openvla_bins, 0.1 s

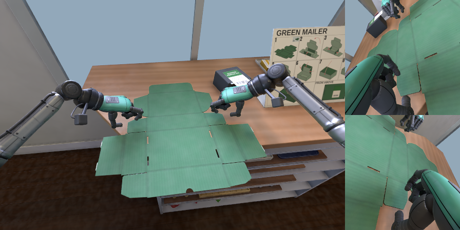R 198 -1 625, -13 66 74, -98 -19 0, 28, tips 16 17 107, 16 77 107, 6 43 74, -10 40 66, -21 39 60. L -159 31 594, 13 64 76, -92 36 -15, 29, tips 16 -16 107, 16 -77 107, 6 -43 74, -10 -40 66, -21 -39 60. Base. Head 0 42. Camera 475, 0 -69 -73

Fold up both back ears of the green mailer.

128 131 132 128 128 128 75 128 128 128 128 128 128 128 128 128 128 128 128 128 128 128 129 131 132 128 128 128 76 128 128 128 128 128 128 128 128 128 128 128 128 128 128 128 128 128 128 128 128
